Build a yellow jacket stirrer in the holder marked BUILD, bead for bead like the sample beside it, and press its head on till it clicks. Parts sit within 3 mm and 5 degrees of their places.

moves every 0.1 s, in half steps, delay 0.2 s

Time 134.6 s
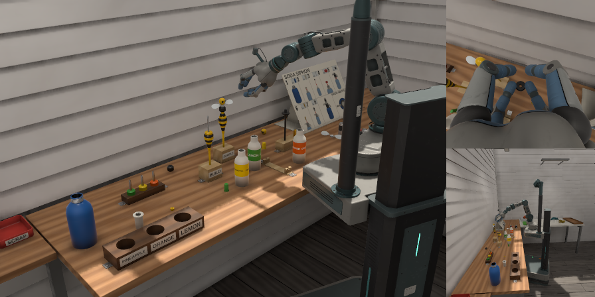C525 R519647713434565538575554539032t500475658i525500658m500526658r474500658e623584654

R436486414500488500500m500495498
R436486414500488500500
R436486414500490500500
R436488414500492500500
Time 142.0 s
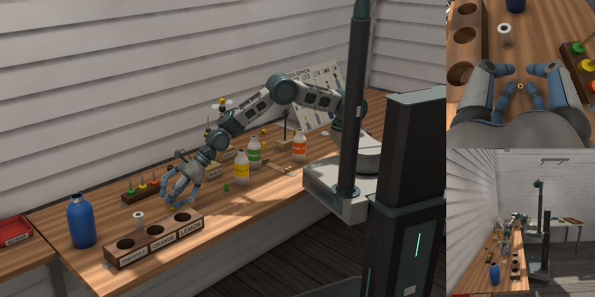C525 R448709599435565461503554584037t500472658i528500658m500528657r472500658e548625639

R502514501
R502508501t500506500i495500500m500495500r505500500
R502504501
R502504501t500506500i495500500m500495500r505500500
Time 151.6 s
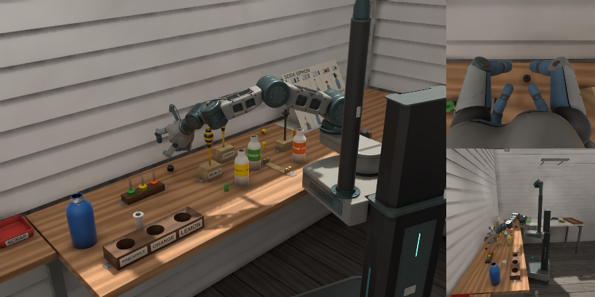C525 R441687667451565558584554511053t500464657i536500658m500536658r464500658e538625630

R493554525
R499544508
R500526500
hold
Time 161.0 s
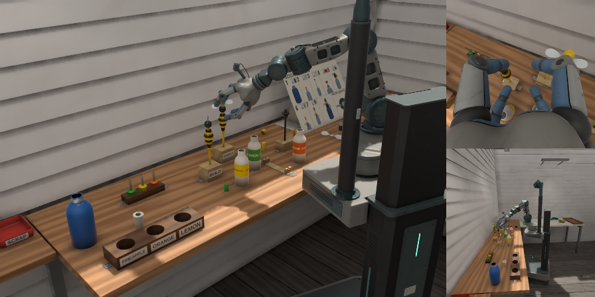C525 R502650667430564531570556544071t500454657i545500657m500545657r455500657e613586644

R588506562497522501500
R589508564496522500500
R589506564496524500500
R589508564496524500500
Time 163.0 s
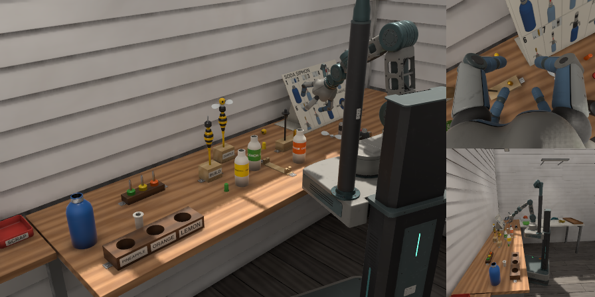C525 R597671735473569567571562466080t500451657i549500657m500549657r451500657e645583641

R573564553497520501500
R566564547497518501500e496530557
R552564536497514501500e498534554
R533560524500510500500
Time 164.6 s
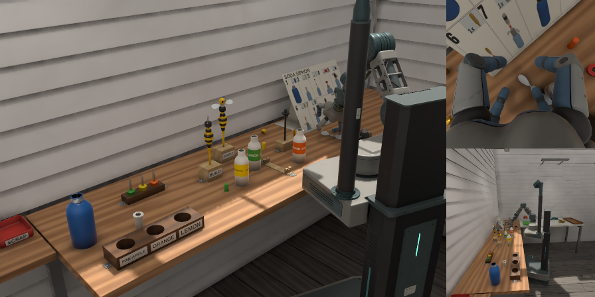C525 R616703755486571569561561449080t500451657i549500657m500549657r451500657e638597670

R499512502
R501508498
R500506496
R497504492
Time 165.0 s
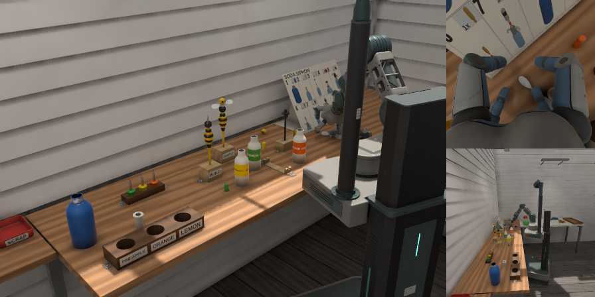C525 R616707757486571569561561449079t500451657i549500657m500549657r451500657e636600674

R492502488
R489502482m500504501
R486502478
R483502475m500505501
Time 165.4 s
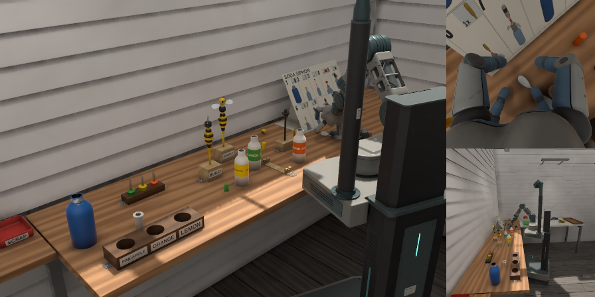C525 R615707755487571569561561449077t500451657i549500657m500547657r451500657e635600673

R484502473
R484502473m500506501
R485502476
R488502479m500507501
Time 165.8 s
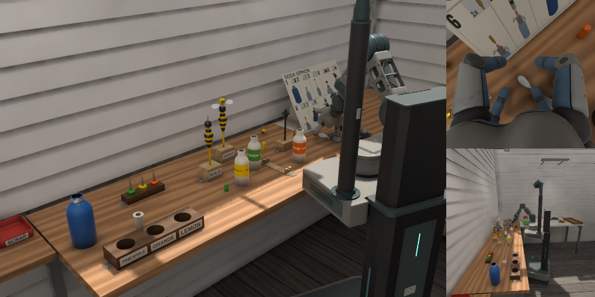C525 R612707750487571569561561449077t500451657i549500657m500547657r451500657e633599671

R490502484
R493502490m500507501
R496500494m500507501
R500494496
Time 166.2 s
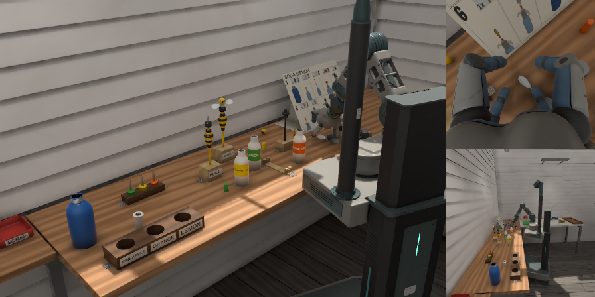C525 R609707746487571569561561450079t500451657i549500657m500548657r451500657e631598669

R509484500m500507501
R520472505
R527464508m500498500
R529464509m500495499
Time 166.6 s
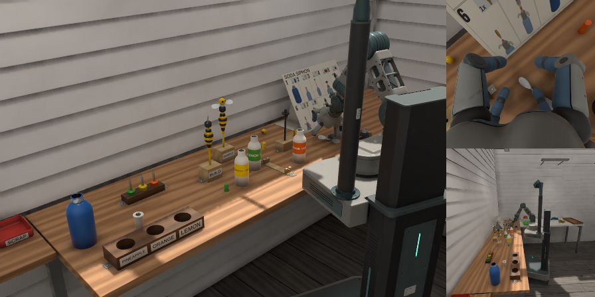C525 R610704746487571569561561449084t500451657i549500657m500554658r451500657e631596668

R519476506
hold
hold
hold
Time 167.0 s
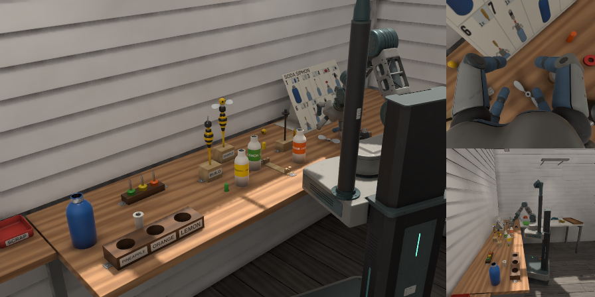C525 R615698747486571569561561449081t500451657i549500657m500551658r451500657e637593664

hold
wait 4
R502504496502488496500t500512500i488500500m500488500r512500500
R501508494503474493500
R503508493503468493500t500512500i488500500m500488500r512500500
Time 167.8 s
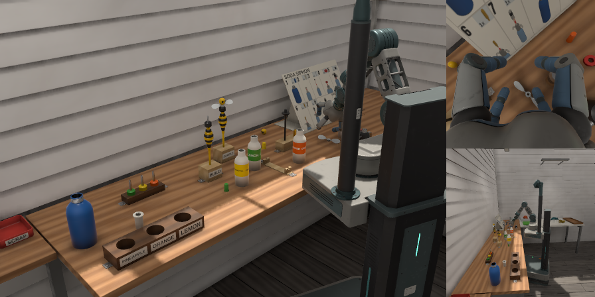C525 R615699747486571569562561450080t500451657i549500657m500550657r451500657e637593664

R502506495503468493500t500511500i488500500m500488500r512500500
R502504495503468493500t500503499i496500499m500496499r504500499
R502504495505468494500t500511496i483500494m500483494r517500494
R502504496505468494500t500502499i497500499m500497499r503500499
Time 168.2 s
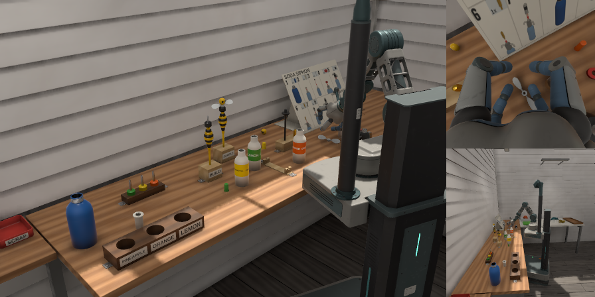C525 R615700745475570566575557467050t500466657i535500657m500535657r465500658e642594664

R502504496504466491500t500511497i485500495m500485495r516500495e530514501
R502506495504466491500t500499502i503500503m500503503r497500503
R503506493503468493500t500504499i493500498m500493498r507500498
R502512490502476495500t500495502i506500503m500506503r494500503
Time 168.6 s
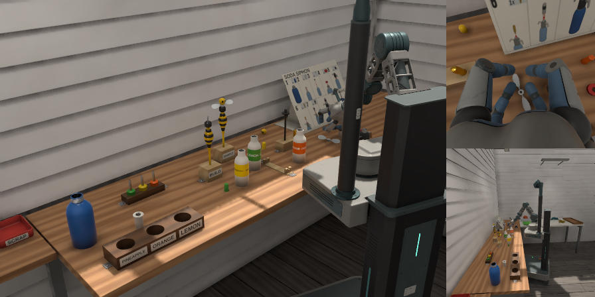C525 R615701744464570561584553488032t500474655i524500654m500525654r476500654e649596665

R501514487502484496500t500497502i505500502m500504502r495500502
R500510489
R502504496500498500500
hold
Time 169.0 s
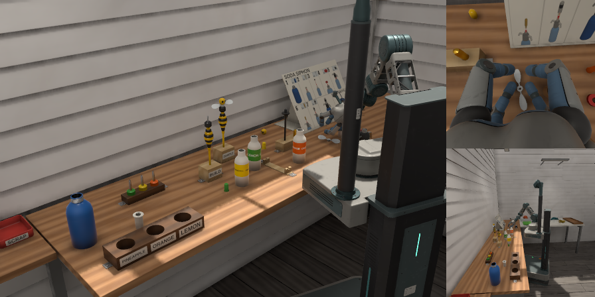C525 R615704742457571556587550503038t500471657i527500656m500528656r473500656e653599666

hold
R501514498
R501528498
R501532498
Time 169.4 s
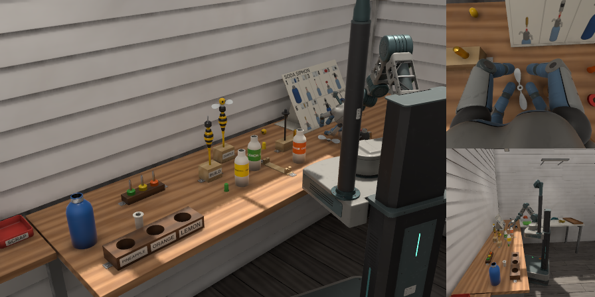C525 R615704742457571556587550503039t500470658i529500657m500529657r471500657e653599666

R500528500
R501524498
R500520500
R500512500
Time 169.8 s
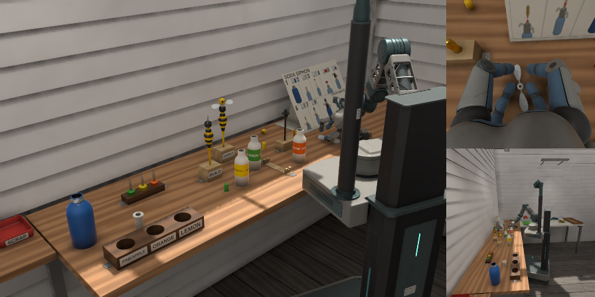C525 R616711741457571556587550503040t500470658i529500657m500529657r471500657e653603670

R500508500t500506499i496500500m500496500r504500500
R501504498t500506499
R503506499t500505500
R502504496t500504500i496500500m500496500r504500500
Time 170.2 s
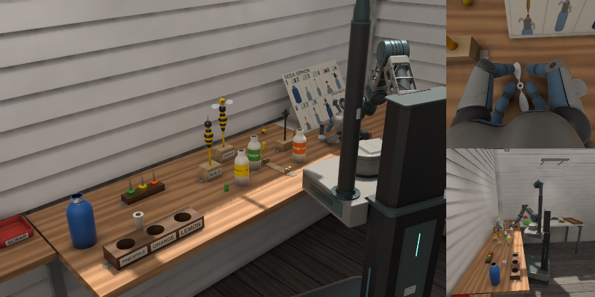C525 R616713741457571556587550503035t500473657i528500657m500527657r473500657e653605672

R502504496t500503501i496500501m500497501r503500501
R501504498t500503500i496500500m500497501r503500501
Rt500501499i498500499m500499499r501500499
Rm500499499r501500499
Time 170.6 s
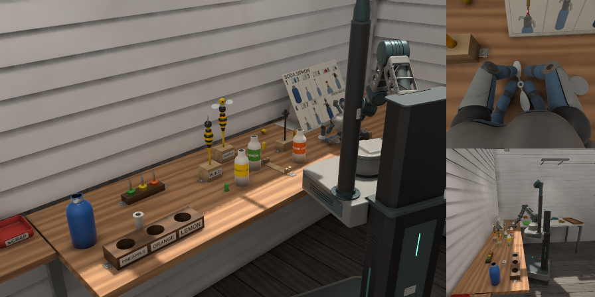C525 R616714741457571556587550503025t500478658i523500658m500522657r478500657e653605672

Rt500500501i499500500m500499500r501500500
R500498500t500500501
R500492500
R500482500m500498501r502500501
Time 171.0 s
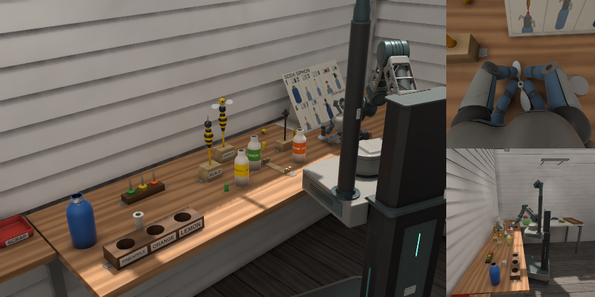C525 R616714741457571556587550503024t500479657i522500657m500522657r478500657e653605672

R500472500
R500460500
R500454500m500497499r503500499
R500468500
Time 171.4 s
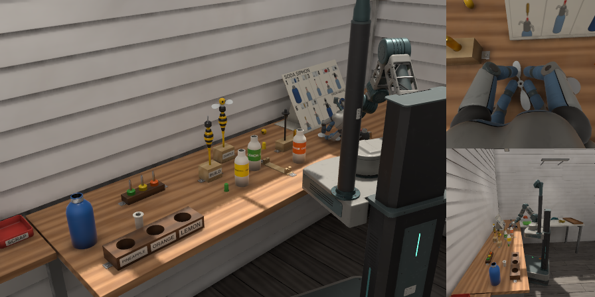C525 R616709741457571556587550503024t500479658i521500657m500522659r478500659e653603670

hold
Rm500497498
Rr503500498
hold
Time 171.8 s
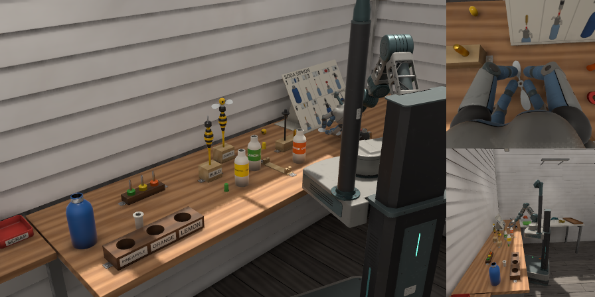C525 R616704741457571556587550503023t500479658i521500657m500521658r478500658e654599666

hold
hold
R489468495500496500500
R479438488500492500500e498470455
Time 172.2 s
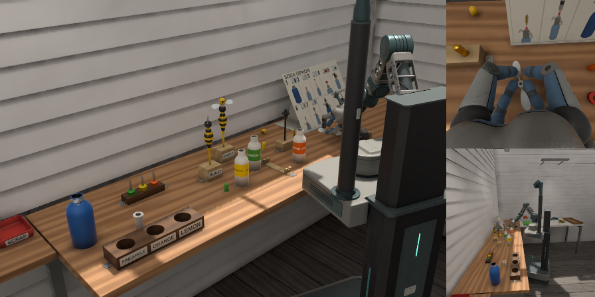C525 R616704741457571556587550503023t500479658i521500657m500521658r479500658e654599666

R462422476500486500500m500497498e496464441
R449418468500482500500r503500498
R440418467500480500500
R437418465500478500500
